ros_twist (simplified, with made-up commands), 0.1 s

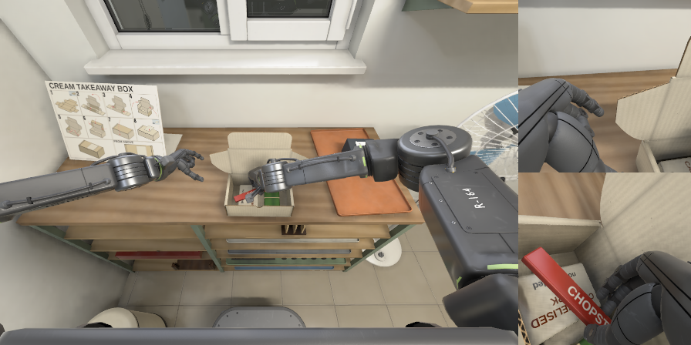R 508 5 836, 3 -6 -100, 87 49 -1, 22, tips 12 21 104, 17 61 105, 4 50 106, -11 52 102, -23 54 91. L 520 178 932, 11 -66 -74, -99 -16 0, 48, tips 13 2 104, 12 -81 105, 5 -37 63, -8 -34 55, -18 -32 50. Base. Head 0 52. Camera 130 1 1403, 62 0 -78, 0 -100 0

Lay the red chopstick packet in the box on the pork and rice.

right_twist: {linear: {x: -0.001, y: -0.006, z: -0.057}, angular: {x: 0.00, y: 0.00, z: 0.00}}
right_gripper: {position: 0.007}
right_thumb: {thumb_x: 0.000, thumb_y: 0.000, thumb_z: 0.000}
right_index: {index_x: 0.000, index_y: 0.000, index_z: 0.000}
right_middle: {middle_x: 0.000, middle_y: 0.000, middle_z: 0.000}
right_ring: {ring_x: 0.000, ring_y: 0.000, ring_z: 0.000}
right_little: {little_x: 0.000, little_y: 0.000, little_z: 0.000}
left_twist: {linear: {x: 0.000, y: 0.000, z: 0.000}, angular: {x: 0.00, y: 0.00, z: 0.00}}
left_gripper: {position: 0.048}
left_thumb: {thumb_x: 0.000, thumb_y: 0.000, thumb_z: 0.000}
left_index: {index_x: 0.000, index_y: 0.000, index_z: 0.000}
left_middle: {middle_x: 0.000, middle_y: 0.000, middle_z: 0.000}
left_ring: {ring_x: 0.000, ring_y: 0.000, ring_z: 0.000}
left_little: {little_x: 0.000, little_y: 0.000, little_z: 0.000}
cmd_vel: {linear: {x: 0.000, y: 0.000}, angular: {z: 0.00}}
head: {pan: 0.00, tilt: 0.00}
